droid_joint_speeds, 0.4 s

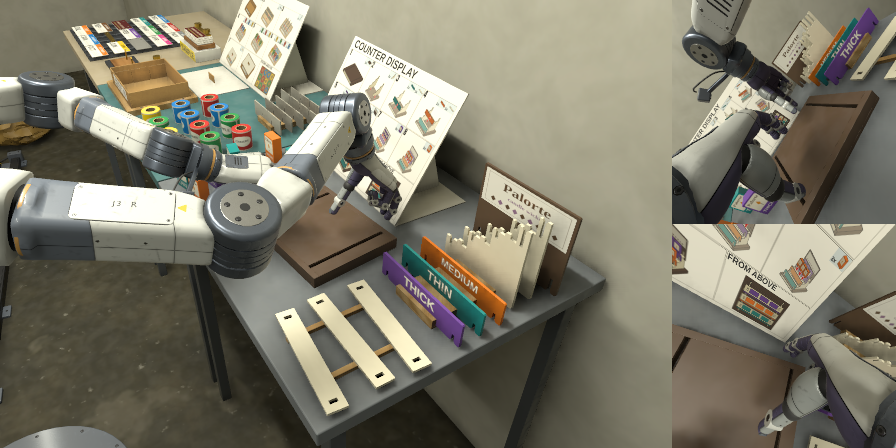R joints 71 45 -62 64 57 -83 47, 668 -401 67, -25 15 -96, 81 -50 -30, 96, tips 15 -12 123, 24 105 124, 6 106 125, -10 40 66, -21 39 60. L joints 76 -9 -93 79 20 -57 58, 558 -271 89, 43 -11 -90, -61 69 -38, 76, tips 15 -1 124, 24 -92 125, 6 -92 125, -10 -40 66, -21 -39 59. Torso joints 651. Base. Camera -48 -876 664, 64 48 -59, 60 -80 0

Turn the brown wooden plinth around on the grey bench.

[0.00, 0.00, 0.00, 0.00, 0.00, 0.00, 0.00, 0.00, 0.000, 0.000, 0.000, 0.000, 0.000, 0.000, 0.000, 0.000, 0.000, 0.000, 0.000, 0.000, 0.000, 0.000, 0.000, -0.10, -0.03, -0.01, -0.06, -0.13, 0.03, 0.00, 0.21, 0.000, 0.000, 0.000, 0.000, 0.000, 0.000, 0.000, 0.000, 0.000, 0.000, 0.000, 0.000, 0.000, 0.000, 0.000, 0.000, 0.000, 0.000, 0.000]
